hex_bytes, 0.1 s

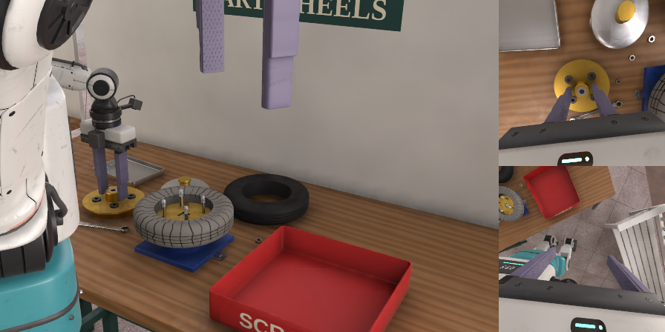R -7 128 522, 0 100 0, 44 0 -90, 128. L -314 575 1204, 0 100 0, 85 0 -52, 50. Base. Camera 620, 0 39 92, 100 -1 0

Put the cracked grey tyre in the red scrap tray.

8008008008008008000007F581F7767FD8088047F3800800800
